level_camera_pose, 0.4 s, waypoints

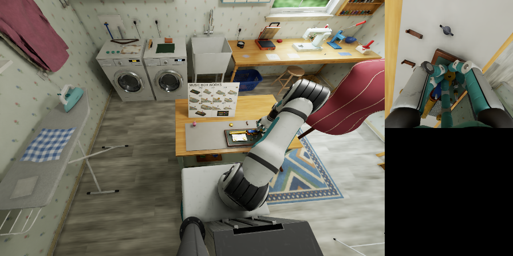R 550 858 532, 0 100 0, -42 0 -91, 23, tips 0 -18 146, 16 -11 147, 15 17 148, -17 8 144, -14 -10 145. Base. Camera 941, 1 84 54, 100 -1 0
R637715383500600500458500409023t500500500i500500500m500500500r500500500l500500500 B500500500

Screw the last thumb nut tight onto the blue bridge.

R638714382500600500458500409034t500494501i506502500m500503499r501513502l489502501
